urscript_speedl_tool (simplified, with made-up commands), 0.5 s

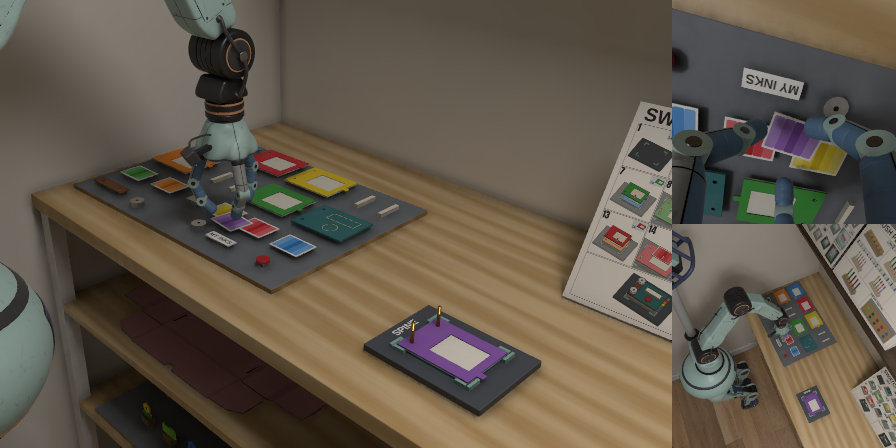R -162 522 1113, 0 100 0, -52 0 85, 53, tips 0 -24 146, 24 14 147, -44 26 147. Base. Camera 580, 1 44 90, 100 -2 0

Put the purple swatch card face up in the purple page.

speedl(in_tool([0.000, -0.004, 0.036, 0.00, 0.00, 0.02]), a=5)
rq_move(160)
set_thumb([0.000, 0.000, 0.000])
set_index([0.000, 0.000, 0.000])
set_middle([0.000, 0.000, 0.000])
set_base([0.000, 0.000, 0.000])
